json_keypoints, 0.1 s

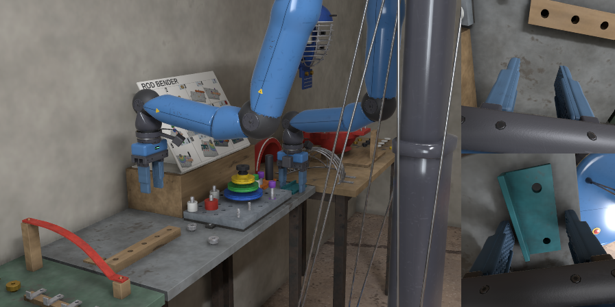R 382 -255 14, 0 1 -100, -100 -4 0, 62. L 506 281 138, 0 0 -100, -10 100 0, 43. Base. Camera -472 1233 546, 58 -78 -23, -80 -59 -2
{"right": {"points": [382.3, -255.6, 134.2, 423.1, -253.1, 14.1, 341.0, -256.5, 14.3]}, "left": {"points": [506.3, 280.7, 257.8, 503.3, 312.2, 137.8, 509.4, 249.4, 137.7]}, "base": [0.0, 0.0, 0.000]}

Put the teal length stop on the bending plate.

{"right": {"points": [382.5, -255.6, 133.9, 403.3, -253.9, 13.9, 361.2, -255.6, 13.9]}, "left": {"points": [506.7, 280.5, 258.0, 503.7, 311.9, 138.0, 509.7, 249.0, 138.0]}, "base": [0.1, -0.2, 0.000]}
